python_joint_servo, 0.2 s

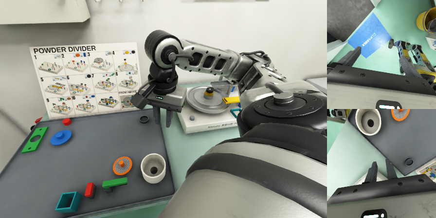R joints 59 71 -45 140 -84 107 134, 280 -257 130, 0 0 -100, 93 37 0, 24. L joints 73 117 -53 128 -71 101 -165, 215 440 198, 0 0 -100, 0 -100 0, 110. Torso joints 442. Base. Head -47 42. Camera 97 -62 422, 51 -55 -67, -73 -68 0
right.servo_j([1.029, 1.247, -0.780, 2.445, -1.463, 1.870, 2.340])
right.gripper.move(0.024)
left.servo_j([1.268, 2.039, -0.932, 2.227, -1.237, 1.771, -2.876])
left.gripper.move(0.110)
torso.move(0.442)
base.move(0.000, 0.000, 0.000)
head.move(-0.823, 0.732)

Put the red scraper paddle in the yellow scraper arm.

right.servo_j([1.202, 1.022, -1.005, 2.417, -1.506, 1.870, 2.408])
left.servo_j([1.268, 2.041, -0.935, 2.228, -1.237, 1.769, -2.878])
